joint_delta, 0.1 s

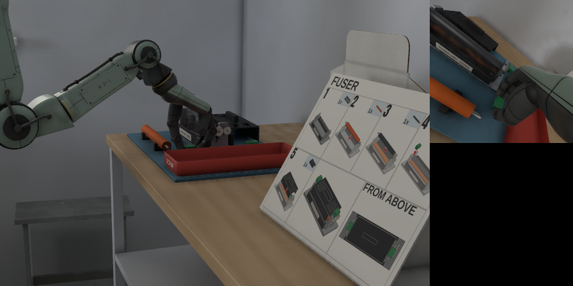R joints -6 2 118 -7 -84 10, 566 45 41, 0 0 -100, 100 -9 0, 29, tips 19 32 148, 31 79 150, 8 80 150, -13 51 68. Torso joints 646. Base. Camera -44 -1432 411, 41 89 -22, 91 -42 1

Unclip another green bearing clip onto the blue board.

R500502504500495499510t500495500i500505500m500506500r500498506 B500500500
